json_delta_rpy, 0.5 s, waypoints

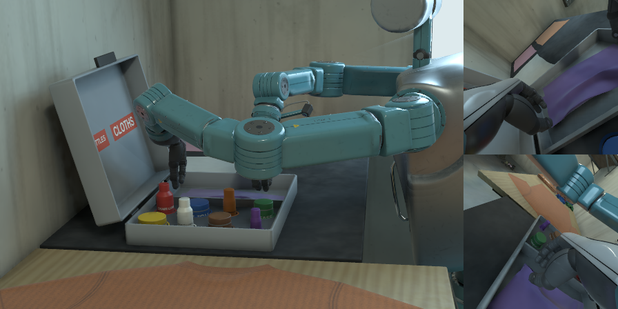R 445 206 65, 0 0 -100, -9 100 0, 22, tips 15 28 124, 21 66 125, 4 65 125. L 642 253 66, 0 0 -100, -31 95 0, 22, tips 15 -28 124, 21 -65 125, 4 -66 125. Base. Camera -146 1637 540, 41 -88 -25, -91 -42 -3

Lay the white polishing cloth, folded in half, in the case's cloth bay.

{"right": {"position": {"x": 3.3, "y": -11.0, "z": 57.2}, "grip": 0.24, "thumb": {"thumb_x": 0.0, "thumb_y": -1.6, "thumb_z": 0.0}, "index": {"index_x": 0.0, "index_y": 1.5, "index_z": 0.0}, "middle": {"middle_x": 0.0, "middle_y": 2.0, "middle_z": 0.0}}, "left": {"position": {"x": 1.8, "y": -8.6, "z": 57.0}, "rotation": {"roll": 0.0, "pitch": 0.1, "yaw": 0.0}, "grip": 0.24, "thumb": {"thumb_x": -0.3, "thumb_y": 0.3, "thumb_z": -0.1}, "index": {"index_x": 0.2, "index_y": 0.1, "index_z": -0.3}, "middle": {"middle_x": 0.0, "middle_y": 0.6, "middle_z": -0.1}}, "base": {"forward": 0.0, "left": 0.1, "turn_left": 0.0}}
